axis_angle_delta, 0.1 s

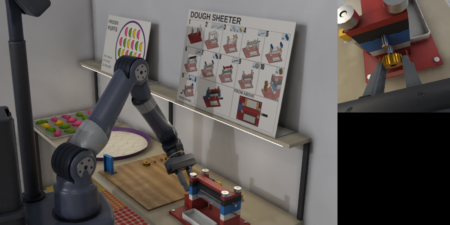R 493 23 882, 12 -70 -71, -98 -17 0, 30. Base. Camera -227 -1352 1669, 40 87 -31, 91 -42 0

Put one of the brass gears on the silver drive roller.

position: 0.1 -0.5 0.0; rotation: -0.92 0.21 -0.33 0.1; gripper: 2.1
base: 0.0 0.0 0.0
